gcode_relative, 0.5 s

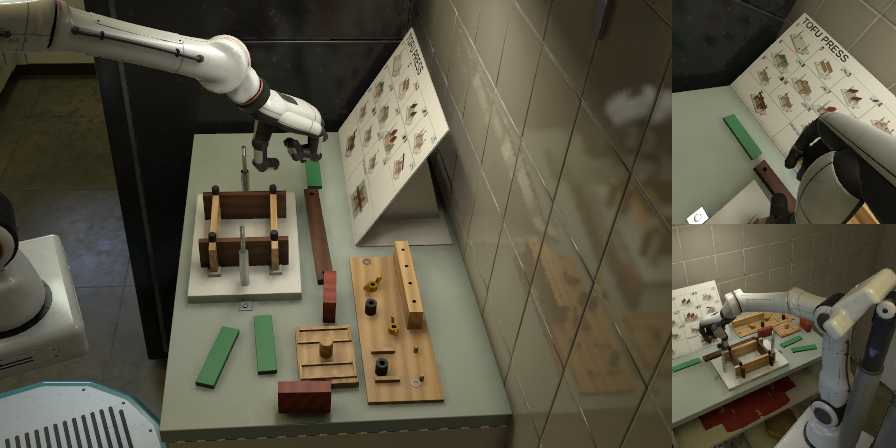R 629 20 105, -1 0 -100, 100 5 -1, 24, tips 24 35 155, 24 98 157, 9 62 105, -14 57 94, -30 55 85. Base. Camera 176 -1131 950, 34 70 -62, 91 -41 3

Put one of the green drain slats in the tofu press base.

G91 G1 X61.3 Y42.9 Z-41.3 A0.0 B0.7 C-17.8 S23.7
